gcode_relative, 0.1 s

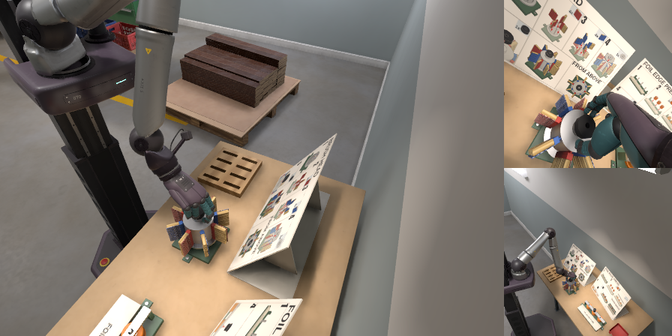R 489 48 994, 0 -2 -100, 98 18 0, 51, tips 15 14 124, 24 80 125, 6 79 125, -10 41 66, -21 39 59. Base. Camera 895 -205 1625, -46 54 -71, 74 67 3

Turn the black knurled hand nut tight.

G91 G1 X0.3 Y0.1 Z0.5 A0.1 B0.0 C11.3 S51.6
